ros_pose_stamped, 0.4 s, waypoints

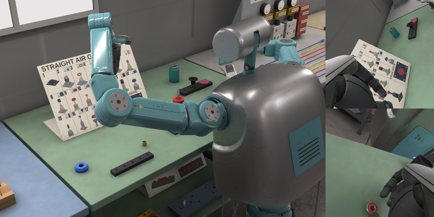R 443 -284 14, -10 -13 -99, -81 59 0, 19, tips 17 22 107, 17 69 108, 6 43 74. L 490 329 293, 0 0 -100, -71 71 0, 3, tips 15 -34 124, 16 -60 126, 6 -44 74. Base. Camera -641 1066 861, 67 -57 -48, -65 -76 -1
right_pose: {position: {x: 0.4434, y: -0.2842, z: 0.0142}, orientation: {x: 0.452, y: -0.888, z: 0.035, w: 0.074}}
right_gripper: {position: 0.0192}
right_thumb: {thumb_x: 0.0170, thumb_y: 0.0223, thumb_z: 0.1066}
right_index: {index_x: 0.0171, index_y: 0.0694, index_z: 0.1075}
right_middle: {middle_x: 0.0062, middle_y: 0.0434, middle_z: 0.0743}
left_pose: {position: {x: 0.4900, y: 0.3293, z: 0.2925}, orientation: {x: -0.382, y: 0.924, z: 0.002, w: 0.002}}
left_gripper: {position: 0.0029}
left_thumb: {thumb_x: 0.0153, thumb_y: -0.0341, thumb_z: 0.1243}
left_index: {index_x: 0.0161, index_y: -0.0598, index_z: 0.1258}
left_middle: {middle_x: 0.0064, middle_y: -0.0440, middle_z: 0.0742}
base: {forward: 0.0000, left: 0.0000, turn_left: 0.000}

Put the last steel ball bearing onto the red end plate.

right_pose: {position: {x: 0.4433, y: -0.2845, z: -0.0053}, orientation: {x: 0.451, y: -0.888, z: 0.041, w: 0.077}}
right_gripper: {position: 0.0175}
right_thumb: {thumb_x: 0.0169, thumb_y: 0.0246, thumb_z: 0.1066}
right_index: {index_x: 0.0174, index_y: 0.0691, index_z: 0.1076}
right_middle: {middle_x: 0.0062, middle_y: 0.0435, middle_z: 0.0738}
left_pose: {position: {x: 0.4900, y: 0.3290, z: 0.2927}, orientation: {x: -0.382, y: 0.924, z: 0.002, w: 0.002}}
left_gripper: {position: 0.0037}
left_thumb: {thumb_x: 0.0161, thumb_y: -0.0337, thumb_z: 0.1242}
left_index: {index_x: 0.0161, index_y: -0.0599, index_z: 0.1258}
left_middle: {middle_x: 0.0060, middle_y: -0.0441, middle_z: 0.0744}
base: {forward: -0.0001, left: -0.0001, turn_left: 0.000}
